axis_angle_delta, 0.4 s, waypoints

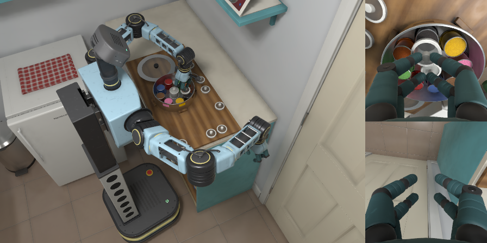R 455 -442 150, 11 0 -99, 0 100 0, 26, tips 19 -21 131, 19 21 131, -19 21 131, -19 -21 131. L 419 91 110, -5 10 -99, -89 -46 0, 9, tips 19 13 131, 19 -13 131, -19 -8 129, -19 8 129. Base. Camera -129 -873 1337, 28 51 -81, 85 -53 -4

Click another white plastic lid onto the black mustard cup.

right position: 0.0 0.0 0.0; rotation: 0.13 0.99 0.00 0.4; gripper: 2.6; thumb: 0.0 0.0 -0.1; index: 0.0 0.0 0.0; middle: 0.0 0.0 0.0; ring: 0.0 0.0 0.0
left position: 0.2 -0.4 -0.6; rotation: 0.20 0.10 -0.97 0.2; gripper: 0.0; thumb: 0.0 -0.3 -0.1; index: 0.0 0.6 -0.2; middle: 0.0 -0.1 0.0; ring: 0.0 0.1 0.0
base: 0.0 -0.1 0.0
